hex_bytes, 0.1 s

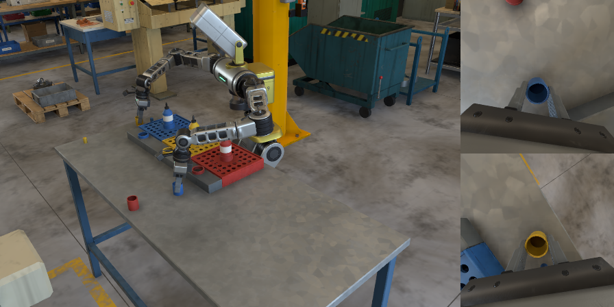R -518 872 2042, -23 97 -8, -34 0 94, 39. L -238 871 1369, -20 98 -1, -7 0 100, 39. Base. Camera 904, -2 47 88, 100 4 0

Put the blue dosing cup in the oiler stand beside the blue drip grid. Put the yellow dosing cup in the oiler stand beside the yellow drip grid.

800800800800800800B2C800800800800800800B3A800800800
